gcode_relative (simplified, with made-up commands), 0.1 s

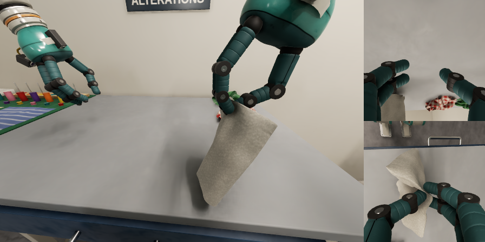R 371 -49 926, -8 35 -93, 0 94 35, 0, tips 0 -5 142, 12 7 144, -12 7 145. L 489 295 901, 11 -38 -92, 99 5 9, 43, tips 0 31 146, 12 -30 147, -12 -30 146. Base. Head 6 29. Camera 193 9 991, 87 9 -48, 10 -100 0

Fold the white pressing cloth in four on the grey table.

T1 G91 G1 X-6.7 Y-15.0 Z-7.0 A2.2 B-0.4 C-0.1 S0.0
T2 G91 G1 X0.0 Y0.0 Z0.0 A0.0 B0.0 C0.0 S43.2
